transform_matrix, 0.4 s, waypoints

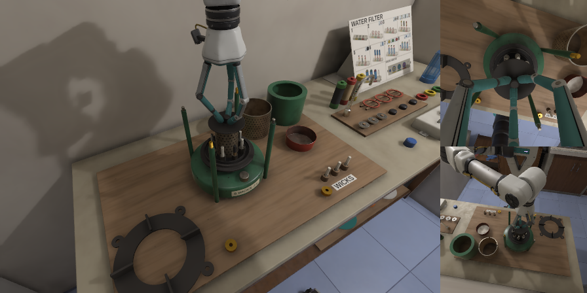R 558 66 1010, 0 0 -100, -25 -97 0, 13, tips 0 -12 199, 12 8 199, -11 6 199. Camera 182 271 1322, 65 -32 -69, -48 -88 -5
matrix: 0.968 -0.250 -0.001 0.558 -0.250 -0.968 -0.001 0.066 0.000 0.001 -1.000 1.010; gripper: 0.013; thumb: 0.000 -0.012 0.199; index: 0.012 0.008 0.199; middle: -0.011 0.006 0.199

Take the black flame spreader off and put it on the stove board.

matrix: 0.951 -0.309 -0.001 0.518 -0.309 -0.951 0.002 0.031 -0.001 -0.001 -1.000 1.069; gripper: 0.000; thumb: 0.000 -0.001 0.195; index: -0.003 -0.002 0.193; middle: 0.003 -0.002 0.193
